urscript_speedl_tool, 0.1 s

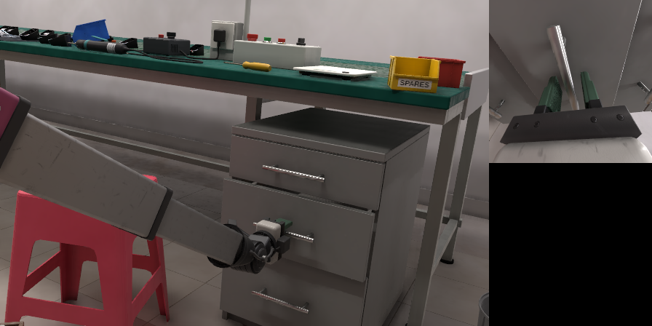R 134 486 1194, 50 0 86, 0 -100 0, 35. Camera 853, 2 25 97, 100 -7 0

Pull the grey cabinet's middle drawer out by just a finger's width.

speedl(in_tool([0.003, 0.001, -0.008, 0.00, 0.00, 0.00]), a=5)
rq_move(52)
